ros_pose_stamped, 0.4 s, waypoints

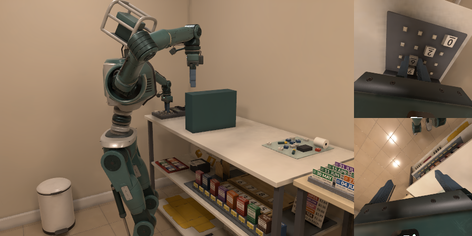R 342 -237 398, 0 0 -100, 0 100 0, 110. L 181 771 48, 0 0 -100, -50 86 0, 21. Base. Camera 292 -1511 562, -1 97 -24, 100 1 -2
right_pose: {position: {x: 0.3423, y: -0.2369, z: 0.3975}, orientation: {x: 0.000, y: 1.000, z: 0.000, w: 0.000}}
right_gripper: {position: 0.1100}
left_pose: {position: {x: 0.1812, y: 0.7709, z: 0.0484}, orientation: {x: -0.260, y: 0.966, z: -0.001, w: 0.002}}
left_gripper: {position: 0.0212}
base: {forward: 0.0000, left: 0.0000, turn_left: 0.000}

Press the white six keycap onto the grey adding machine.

right_pose: {position: {x: 0.3424, y: -0.2368, z: 0.3975}, orientation: {x: 0.000, y: 1.000, z: 0.000, w: 0.000}}
left_pose: {position: {x: 0.1806, y: 0.7701, z: 0.0336}, orientation: {x: -0.260, y: 0.966, z: 0.000, w: 0.001}}
left_gripper: {position: 0.0118}
base: {forward: 0.0003, left: -0.0001, turn_left: 0.000}
